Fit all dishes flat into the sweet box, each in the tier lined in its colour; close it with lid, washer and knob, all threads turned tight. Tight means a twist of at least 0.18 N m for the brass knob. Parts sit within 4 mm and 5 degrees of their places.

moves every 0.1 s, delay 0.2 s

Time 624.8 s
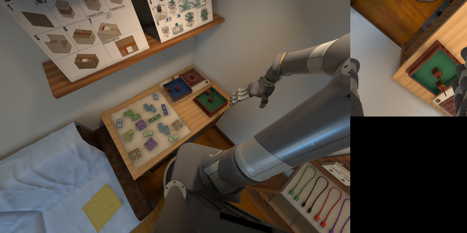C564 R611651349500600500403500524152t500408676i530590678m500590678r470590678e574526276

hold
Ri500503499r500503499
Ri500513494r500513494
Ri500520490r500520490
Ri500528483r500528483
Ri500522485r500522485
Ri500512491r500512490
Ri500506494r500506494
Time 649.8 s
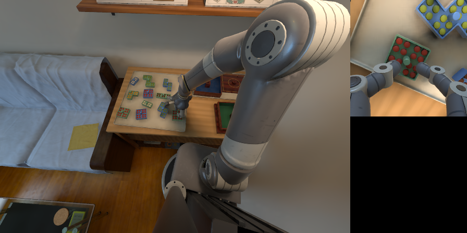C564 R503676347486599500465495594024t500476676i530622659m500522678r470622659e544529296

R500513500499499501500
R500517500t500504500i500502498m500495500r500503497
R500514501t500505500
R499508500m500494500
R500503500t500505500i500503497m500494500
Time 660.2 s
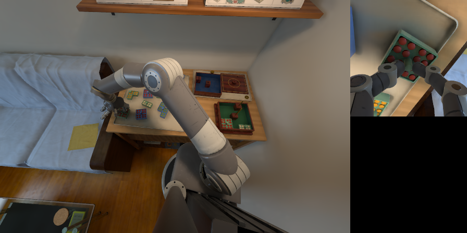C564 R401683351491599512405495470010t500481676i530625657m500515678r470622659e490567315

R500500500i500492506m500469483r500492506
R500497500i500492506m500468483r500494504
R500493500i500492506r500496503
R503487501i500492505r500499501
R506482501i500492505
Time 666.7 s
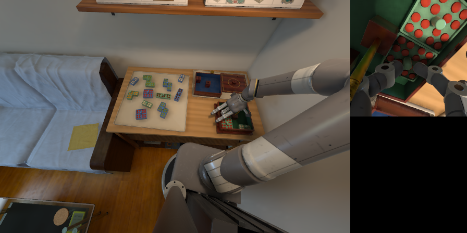C564 R588675347490599510410495456020t500477675i530606671m500520678r470606671e587532276

R465489514498506499500i500509493r500511492
R451494519498509499500i500511491r500506495
R443498522499510500500r500503497e481499521
R442500523499510500500e483502524
R443501523498510500500r500503497e481505527
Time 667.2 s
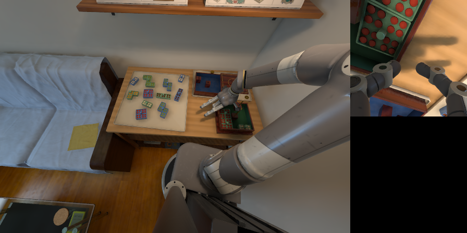C564 R568670355492599509405495469024t500475676i530622659m500522678r470622659e576529282

R442503523498510500500i500501499r500504496
R441503524498511500500
R439503524498511500500
R437504525499511500500r500505496
R436505525499511500500
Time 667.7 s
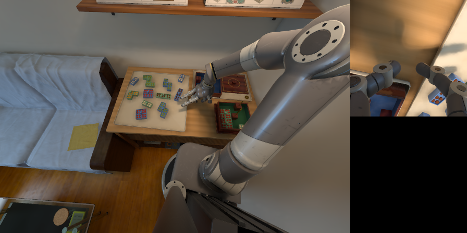C564 R535671368494600506401495489024t500475676i530624657m500522678r470622660e564533299

R437505525498511500500r500503497
R437505525498512500500
R437505525499511501500
R437505525499511501500
R441504523499511501500
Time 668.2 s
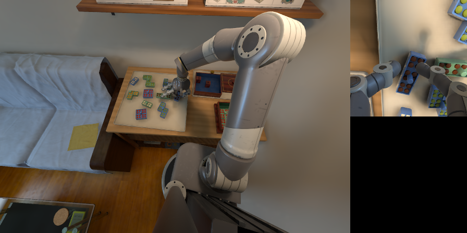C564 R500674382496600503401495511024t500475676i530624657m500522678r470625656e546543316

R449504520499509501500
R463503515500507501500
R479502509
R492501504500501501500
R498500502
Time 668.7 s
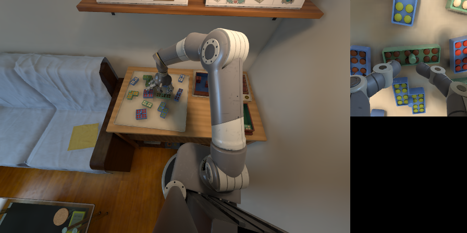C564 R476676391496600501404495526024t500475676i530624657m500522678r470625656e531554325

hold
R501500500501500500500
R501500500
hold
R500501500
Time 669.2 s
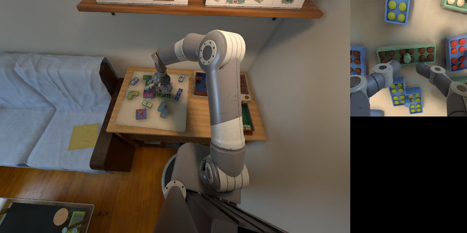C564 R475676391495600502404495526024t500475676i530624657m500522678r470625656e531554326

R500504500
R500508499
R500514499
R500516499t500504500m500496500
R500512500
R500507500t500504500
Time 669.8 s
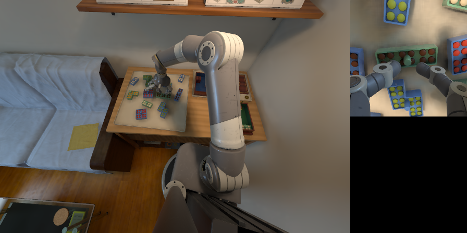C564 R475681391495600501404495527024t500475676i530624657m500522678r470625656e530557327

Rt500504500m500496500
Rt500504500m500496500
Rt500504500m500496500
Rt500504500m500496500
Rt500502499m500496498r500499501
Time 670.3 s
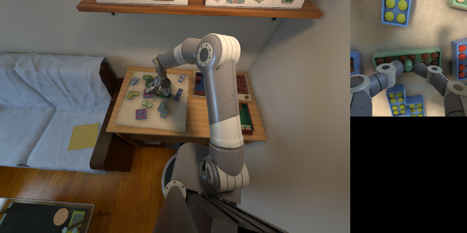C564 R475684391495600502404495526012t500481676i530624657m500516678r470625656e530558328

Rt500510496i500495504m500484493r500494505
R499497499t500518492i500493506m500472486r500493506
R501487499t500521490i500492506m500468483r500493506
R507479498t500521490i500492506r500492506
R520476496t500521490i500492506r500492506
R534478493i500492505r500492506
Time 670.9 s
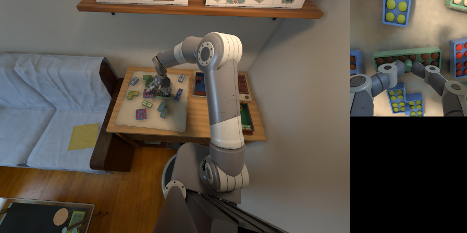C564 R476679391495600502404495526007t500483675i530616664m500514677r470617663e531555326

R549481489500499500500i500492505r500492505
R559485485i500492505r500492505
R565488484499499500500i500492505r500492505
R566491484499498500500i500492505r500492505
R566492484i500492504r500493504
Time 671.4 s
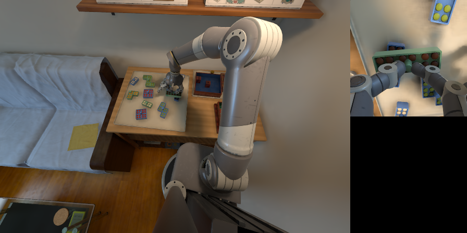C564 R503670385495600502403494525007t500483675i530604672m500514677r470605671e547542315

R566493483499499499500
R566493483499499499500
R566494484499499500500i500497501
R567495484499499500500
R567496484499499499500
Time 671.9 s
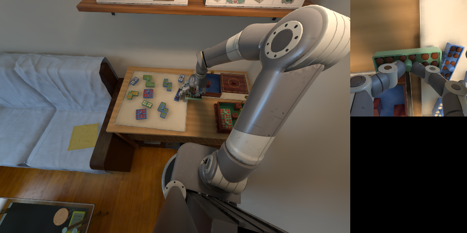C564 R536666377495600502403494522007t500483675i530596676m500514677r470598675e559535303

R566496484500499499500
R566496484500499499500
R566497484500499499500
R561499485499499500500
R552501487499499500500
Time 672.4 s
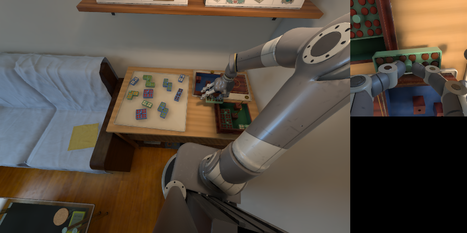C564 R576664367495600502402495520007t500483675i530594676m500514677r470598675e573531291

R540502490500499499500e517504493
R523504494
R510504498
R503503500
hold
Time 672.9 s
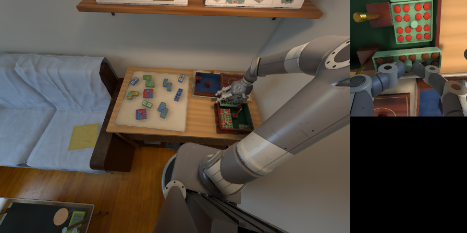C564 R594665363495600501402494518007t500483675i530594676m500514677r470598675e581533288

hold
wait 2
R499499500
hold
R498500500500499500500
R499502500
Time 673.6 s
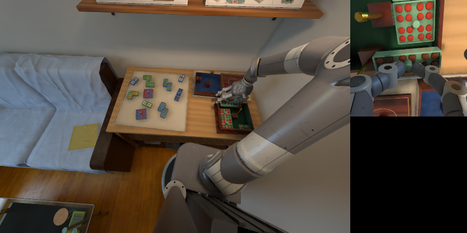C564 R595666363495600501402495519007t500483675i530594676m500514677r470598675e581533288

R499506500
R499511500
R499516500
R500518500
R501518500
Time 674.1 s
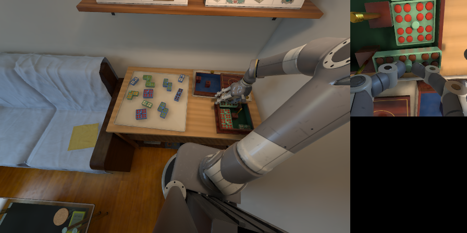C564 R594669363495600501402495518007t500483675i530594676m500514677r470598675e583535290

R501517499
R500512500
R499506500
R500502500
hold
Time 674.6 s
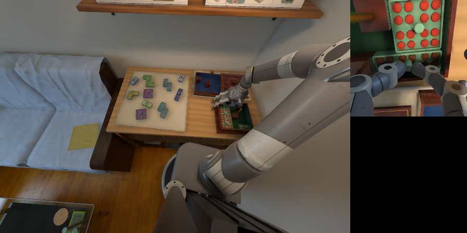C564 R594678363495600501402495518007t500483675i530594676m500514677r470598675e585538294

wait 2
Rt500516493m500476489r500499500
Rt500505498m500491497
Rt500499500m500501500r500501500
Rt500498500m500502500r500501500
Rt500498500
hold
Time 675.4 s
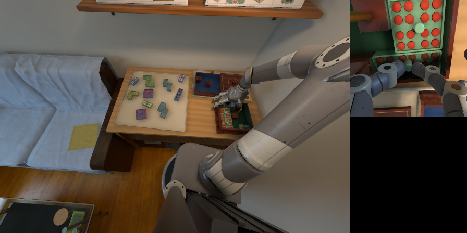C564 R594678363495600501402495518011t500482675i530594676m500515678r470599675e586538294

R500499500t500497500m500503500
R499491500t500496500i500514493m500505500r500513492
R496484502500501501500i500517491m500505500r500515491
R487484506499504501500t500497500i500517490r500515490
R476488511497507501500i500516489m500502500r500513490
R460493519496511501500i500514490r500511491
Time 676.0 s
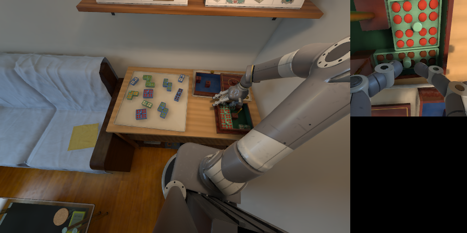C564 R593674363495600501402494519021t500477675i530607670m500521678r470610668e583536293

R448496525495514501500i500511492r500509492
R441498528494516502500r500506495
R439500529494517503500
R439501529495517503500i500502498
R439502529495517503500i500502498
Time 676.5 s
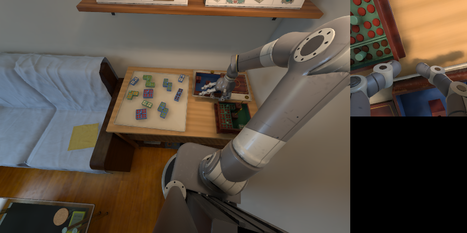C564 R567671375491599494410495543023t500476675i530623658m500522678r470624657e573540305

R439502529495517504500
R439503529496517505500
R439503528497517505500i500503497
R439503528497517505500
R439503528497517506500
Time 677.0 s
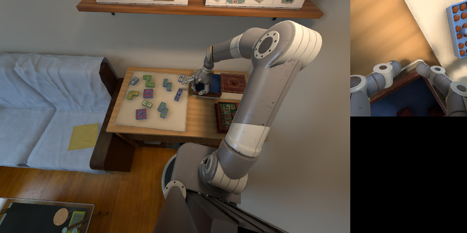C564 R533672391482598488429496570023t500476675i530622659m500522678r470625657e561549320

R439503529497517506500
R440503529498517506500
R440503529499517506500
R441503528499517506500
R441503528499517506500
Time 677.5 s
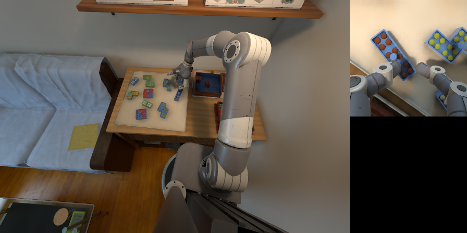C564 R499674406470595489456496590023t500476675i530622659m500522678r470625657e547562332

R440503529500518507500
R439503529500518507500
R441503529501517507500
R442503528502517507500
R450502524502515506500
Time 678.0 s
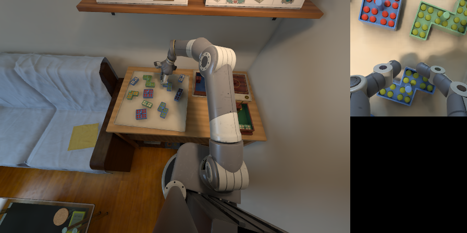C564 R468675419459591497485497599023t500476675i530622659m500522678r470625657e534574339

R460502520502512505500
R476502514502508503500
R489501508501504502500
hold
hold
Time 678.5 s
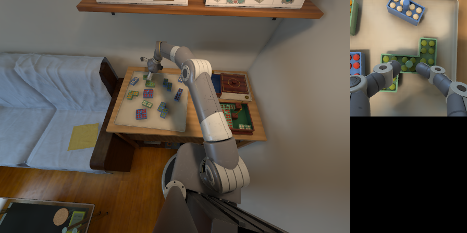C564 R443677431452587508510496599023t500476675i530622659m500522678r470625657e519588341

hold
hold
R500500500
R500500501
R500501500
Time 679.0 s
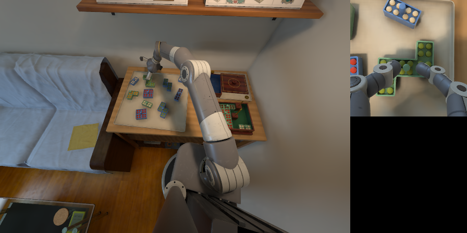C564 R442677431451587509510496599023t500476675i530622659m500522678r470625657e519588341

R501504500
R501509500501501500500
R500515500
R500515500t500504500i500502498m500496500
R500511500
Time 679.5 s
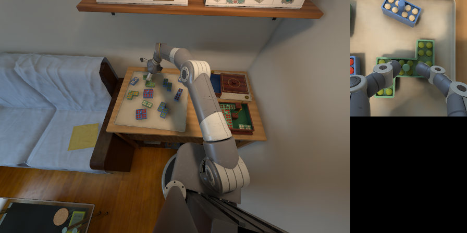C564 R442681432451587510511495599023t500476675i530622659m500522678r470625657e519589341

R500505500
R500502500t500504500i500503497m500496500
Rt500504500m500496500
Rt500504500
Rt500504500m500496500
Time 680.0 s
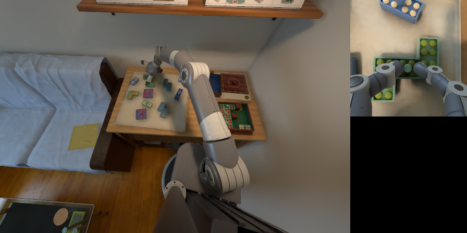C564 R442684432451586510511495599013t500481675i530621660m500517678r470625657e519591342

Rt500502499m500495498r500499501
Rt500510496i500500499m500482492r500494505
R500496500t500518492i500497503m500470485r500493506
R501488499t500515493i500493505m500476488r500492506
R506480497500501500500t500513495i500493505m500481492r500492506
R514478492500503500500t500515494i500493505m500479490r500492506
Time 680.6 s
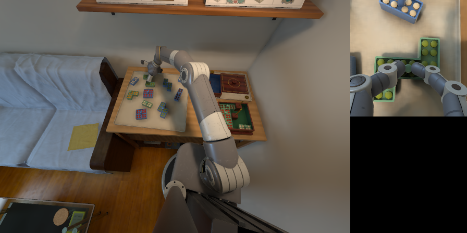C564 R443682431451587510511495599008t500483675i530616664m500514677r470618662e519589341

R523479486500506500500t500512495i500492505m500482492r500492505
R532482479500508500500t500515494i500492505m500478490r500492505
R538484476500509500500t500518492i500493504m500473487r500492505
R543485473500511500500t500520491i500493504m500470485r500492505
R548485469499513500500t500521490m500469483r500492505
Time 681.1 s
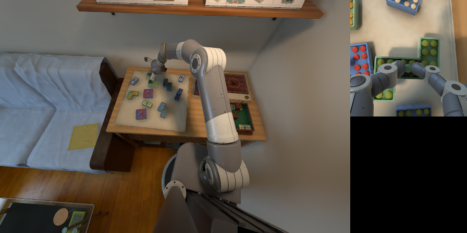C564 R456672423452586517523494597008t500483675i530605672m500514677r470606670e531567334

R553485466499514500500i500495502r500492504
R557485465499514500500
R558485464499514500500i500497501
R559485463499515499500i500496502r500497501
R558485463499515499500
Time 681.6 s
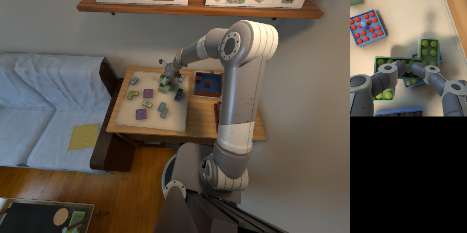C564 R486664406458586529548494587007t500483675i530598675m500514677r470596676e547542315

R557485464499514500500
R558485465498514500500
R559485464498515500500
R557485464499515500500
R557485465499515500500
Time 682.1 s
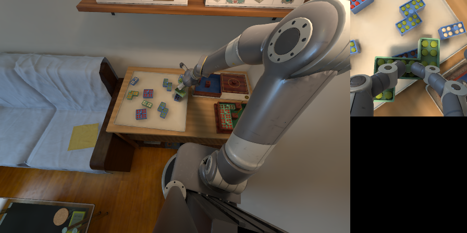C564 R518655386468586540571494570007t500483675i530594677m500514677r470594676e555527290

R557485465499514500500
R557485465499514500500
R557486465499515500500
R557486465499515500500
R557486466499515500500
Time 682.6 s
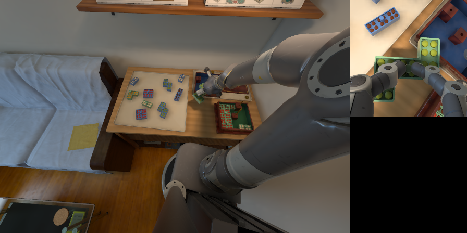C564 R547648369479586546587494549007t500483675i530594677m500514677r470594676e552520269

R558486466499515500500
R558488466500514500500
R558490466500515500500
R558492466499515500500
R558494466499515499500
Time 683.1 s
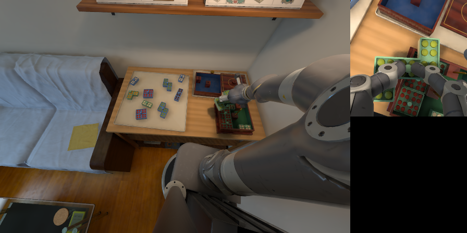C564 R582641348494586551598495520007t500483675i530594677m500514677r470594676e541519251

R555500468499514499500
R549508471499512500500
R538519479499510500500
R525529488500506499500
R512536495500503499500
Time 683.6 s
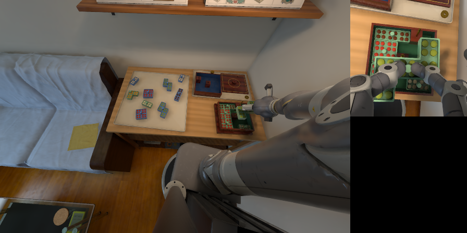C564 R609644332507586550600495495007t500483675i530594677m500514677r470594676e546518253

R504540499
R501538500
R500531500e532507515
R500519500
R500507500500500500500
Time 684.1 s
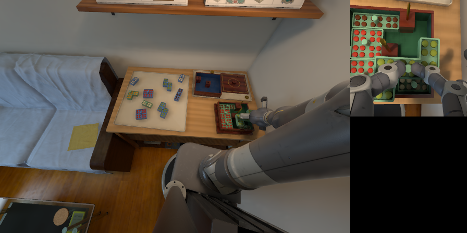C564 R612664330508586550600495493007t500483675i530594677m500514677r470594676e563521263

hold
hold
hold
hold
hold
R501500500500499500500
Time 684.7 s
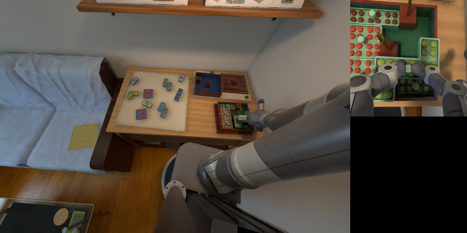C564 R612666330508586549600494493007t500483675i530594677m500514677r470594676e566522264

R501503500500498500500
R501507500
R500514499
R500519499
R500520500
R500519500
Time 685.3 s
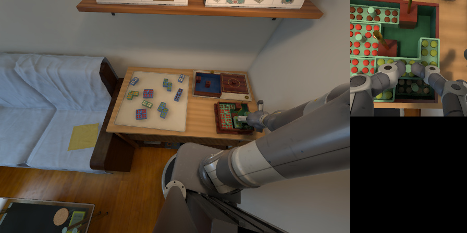C564 R613670330507587550600495495007t500483675i530594677m500514677r470594676e573524267

R499514499
R500508499
R500503500
hold
hold
